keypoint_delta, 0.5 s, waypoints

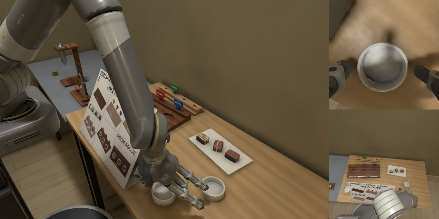R -12 604 478, 12 97 20, 93 -4 -36, 91, tips 0 -59 176, 30 124 158, 0 55 178, -30 125 157. Base. Camera 651, -1 54 84, 100 1 0

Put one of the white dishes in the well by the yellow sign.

R500511500515499495486499506t500506500i500501498m500489500r500500500 B500500500
